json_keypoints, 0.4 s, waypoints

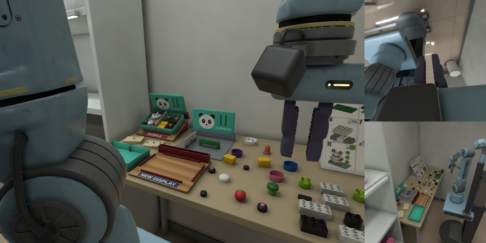R 176 -233 274, 0 0 -100, 1 -100 0, 13. Base. Camera -58 -221 367, 84 46 -30, 47 -88 -3
{"arm": {"points": [176.4, -232.8, 394.0, 175.8, -216.7, 274.0, 176.1, -249.7, 274.1]}, "base": [0.0, 0.0, 0.000]}

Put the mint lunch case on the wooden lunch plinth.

{"arm": {"points": [260.9, -112.0, 352.2, 260.9, -94.5, 232.4, 261.2, -127.5, 232.1]}}
